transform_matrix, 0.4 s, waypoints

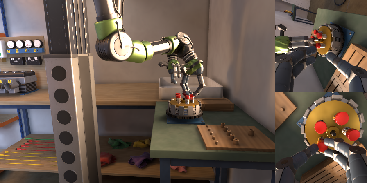R 425 30 969, 0 1 -100, -82 57 0, 9, tips 0 -14 144, 12 14 145, -12 12 145. L 361 174 1015, 9 -87 -48, -20 46 -87, 20, tips 0 19 146, 12 -18 146, -12 -18 147. Base. Camera 296 -873 1167, -13 97 -20, 99 12 -3
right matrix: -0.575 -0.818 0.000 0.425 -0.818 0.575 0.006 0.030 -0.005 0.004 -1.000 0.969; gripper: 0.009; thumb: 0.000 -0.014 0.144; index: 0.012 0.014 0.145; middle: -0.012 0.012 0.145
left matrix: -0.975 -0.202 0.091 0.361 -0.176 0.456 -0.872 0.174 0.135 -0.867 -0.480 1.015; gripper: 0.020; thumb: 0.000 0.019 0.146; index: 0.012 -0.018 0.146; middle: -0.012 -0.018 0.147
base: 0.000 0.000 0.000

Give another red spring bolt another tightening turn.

right matrix: -0.888 -0.460 0.002 0.425 -0.460 0.888 -0.003 0.029 0.000 -0.004 -1.000 0.968; gripper: 0.000; thumb: 0.000 0.010 0.132; index: 0.012 -0.005 0.137; middle: -0.012 -0.005 0.138
left matrix: -0.975 -0.202 0.091 0.361 -0.176 0.456 -0.872 0.175 0.135 -0.867 -0.480 1.015; thumb: 0.000 0.020 0.146; index: 0.012 -0.017 0.146; middle: -0.012 -0.019 0.147
